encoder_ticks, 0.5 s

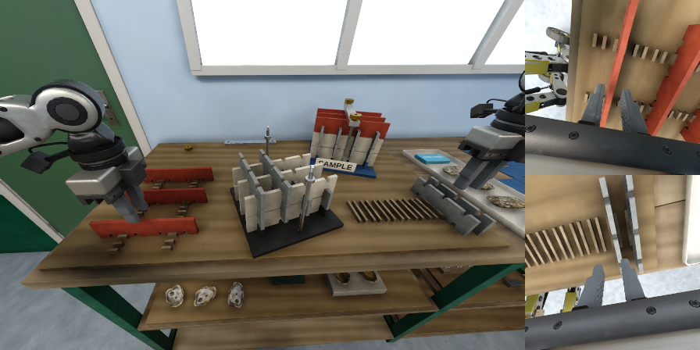R joints 122 52 -121 74 -70 91 4, 500 -383 976, -1 0 -100, 22 -98 -1, 24. L joints 99 78 -84 125 100 -101 -30, 331 313 942, 0 0 -100, 98 22 0, 24. Torso joints 324. Base. Head 10 36. Camera 126 14 1213, 80 14 -58, 17 -99 0
3441,2642,666,2890,1253,3089,2092,24,3172,2940,1096,3473,3189,898,1711,24,324,0,0,2048,2157,2452

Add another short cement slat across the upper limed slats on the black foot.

3370,2665,626,2917,1229,2977,2090,24,3173,2940,1097,3473,3190,896,1711,24,323,0,0,2048,2156,2452
